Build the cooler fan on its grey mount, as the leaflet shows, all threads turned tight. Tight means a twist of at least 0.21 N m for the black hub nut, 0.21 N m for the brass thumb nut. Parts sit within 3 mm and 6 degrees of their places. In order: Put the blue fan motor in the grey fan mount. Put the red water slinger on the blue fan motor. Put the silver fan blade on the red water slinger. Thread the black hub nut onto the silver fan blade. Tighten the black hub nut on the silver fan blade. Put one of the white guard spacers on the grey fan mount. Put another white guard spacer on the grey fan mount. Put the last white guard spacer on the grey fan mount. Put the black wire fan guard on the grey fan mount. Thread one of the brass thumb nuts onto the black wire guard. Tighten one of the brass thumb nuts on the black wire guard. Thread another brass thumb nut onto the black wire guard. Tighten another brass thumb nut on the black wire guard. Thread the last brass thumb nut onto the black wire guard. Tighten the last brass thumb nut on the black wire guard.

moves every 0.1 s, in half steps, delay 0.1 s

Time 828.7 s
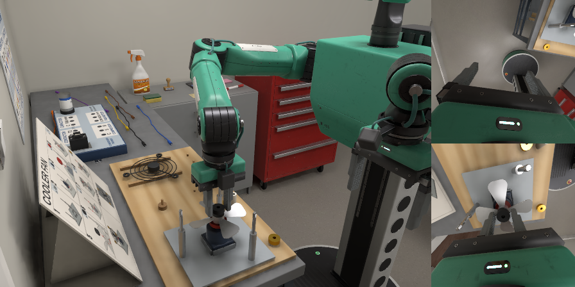C527 R506625407500600500570500571037e498557500 L573592368501600500455500589110e658557335

R501498503498388499500
R501498503498388499500
R500498504500388500500
R501498503500390500500
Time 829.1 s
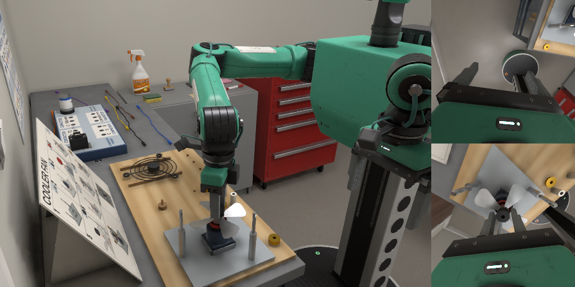C527 R506625407501600500496500600037e497560500 L573592368501600500455500589110e658557335

R501498503500388500500
R503498503500388500500
R503500503500388500500e502504494
R501498503498388499500
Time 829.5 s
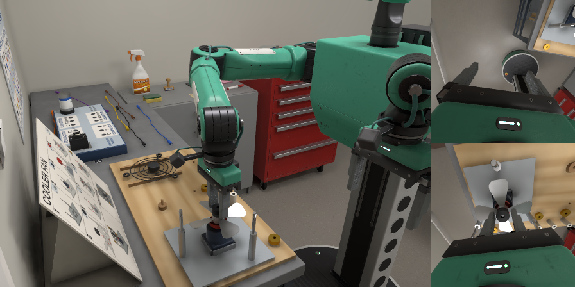C527 R506625407501600500425500566037e497561500 L573592368501600500455500589110e658557335

R499496502498390499500
R501498503500406500500
R501498503499448502500
hold
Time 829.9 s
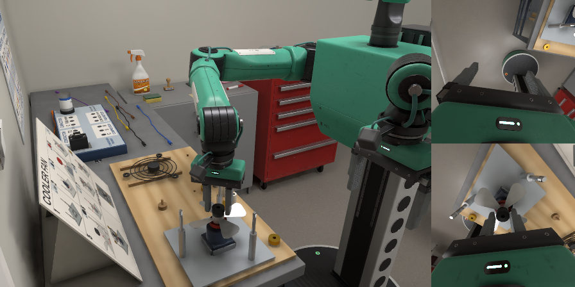C527 R506625407501600500402501519037e497562500 L573592368501600500455500589110e658557335

hold
R501498503500500500463
hold
hold
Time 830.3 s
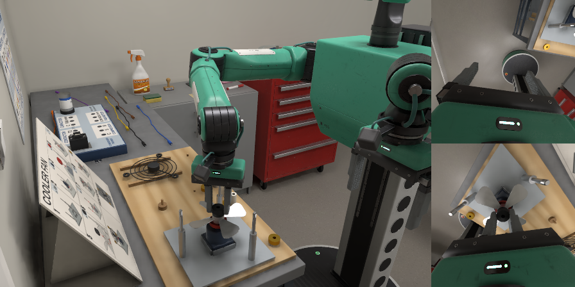C527 R506625407500600500402500518028e497562501 L573592368501600500455500589110e658557335

hold
R501498503500518500500
R501498503500560500500
R501498503500594500500
R501498503500610500500
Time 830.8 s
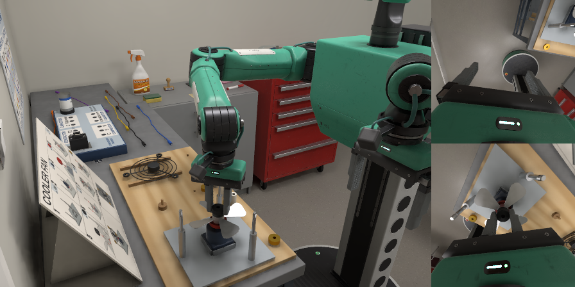C527 R506625407500600500411500545028e497562501 L573592368501600500455500589110e658557335

R501498503500612500500
R501498503500612500500e503488497
R501498503500612500500
R501498503500612500500
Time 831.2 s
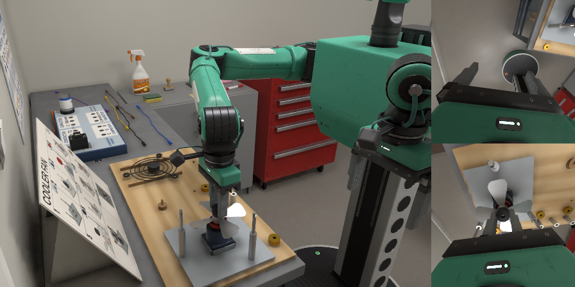C527 R506625407500600500481500598028e497559500 L573592368501600500455500589110e658557335

R500498504500614500500
R500498504500612500500
R500498504500612500500
R500498504500614500500
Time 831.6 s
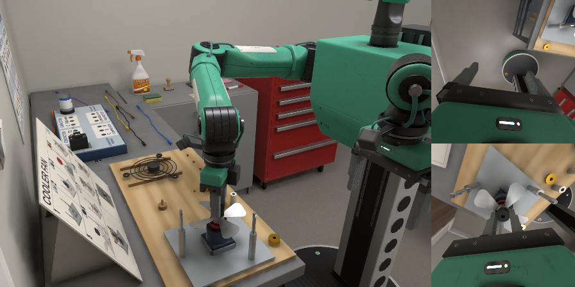C527 R506625407500600500550500586028e497558500 L573592368501600500455500589110e658557335

R500498504501614498500e505488493
R501498503501612498500
R503498503500612500500
R503498503500614500500
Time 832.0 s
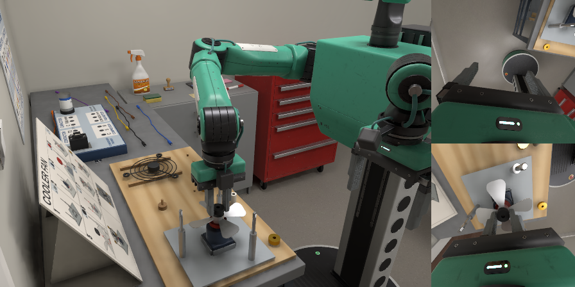C527 R506625407500600500598500522028e498555500 L573592368501600500455500589110e658557335

R501498503501614498500
R501498503500612500500
R501498503500614500500
R501498503500614500500e507482492
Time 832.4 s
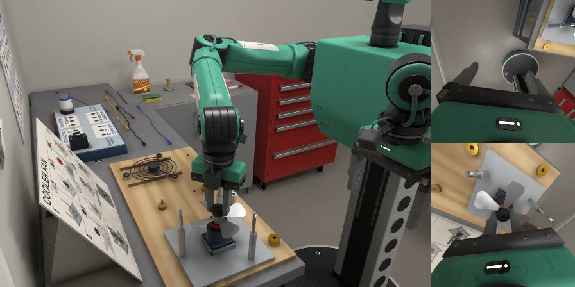C527 R506625407500600500582500443028e499553499 L573592368501600500455500589110e658557335

R501498503500612500500
R503498503500612500500
R503498503500612500500
R503498503500612500500
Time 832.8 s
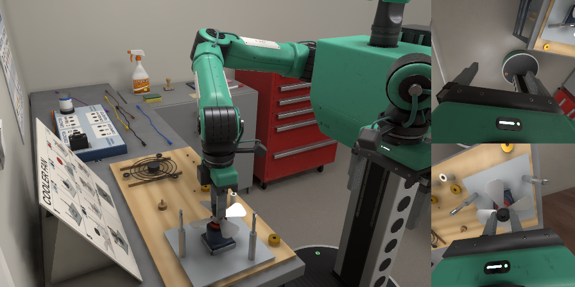C527 R506625407500600500514500401028e500548499 L573592368501600500455500589110e658557335

R504498502500612500500
R504498502500612500500
R502498501500612500500
R501498503500612500500e513478490
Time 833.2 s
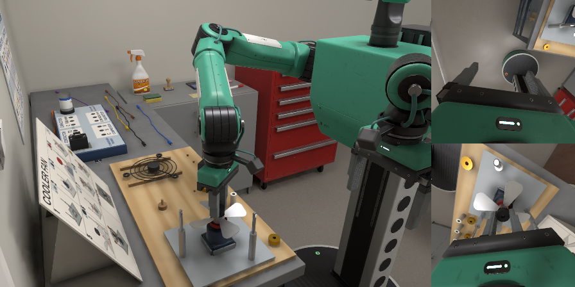C527 R506625407500600500430500429028e502545498 L573592368501600500455500589110e658557335

R501498503500596500500
R501498503500554500500
R501498503500518500500
hold
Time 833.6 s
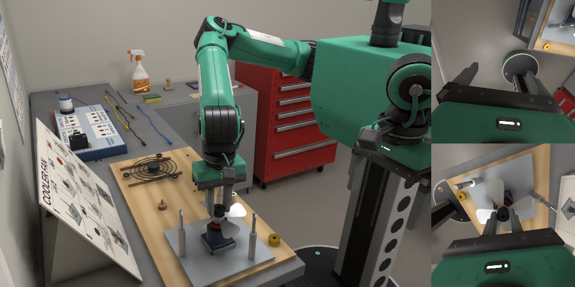C527 R506625407500600500406500466028e503541497 L573592368501600500455500589110e658557335

hold
R501498503500500500510
R501498503500500500509
hold
